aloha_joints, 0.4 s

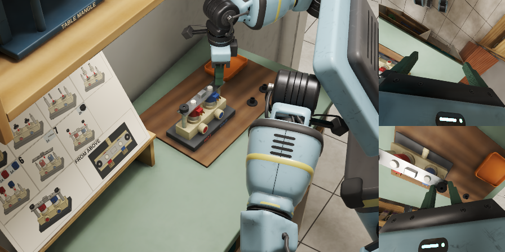R joints 143 47 -100 91 -75 95 27, 549 -282 140, 0 0 -100, 28 -96 0, 30. L joints 150 37 -67 115 131 -113 92, 331 155 301, 0 0 -100, 0 100 0, 110. Torso joints 345. Base. Camera 320 846 1110, 19 -68 -71, -97 -26 -1
[2.619, 0.652, -1.173, 2.015, 2.288, -1.966, 1.598, 1.00, 2.492, 0.814, -1.753, 1.592, -1.310, 1.657, 0.478, 0.27, 0.345, 0.000, 0.000, 0.000]

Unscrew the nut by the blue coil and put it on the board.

[2.619, 0.652, -1.173, 2.015, 2.288, -1.966, 1.598, 1.00, 2.492, 0.815, -1.752, 1.592, -1.310, 1.658, 0.479, 0.19, 0.345, 0.000, 0.000, 0.000]
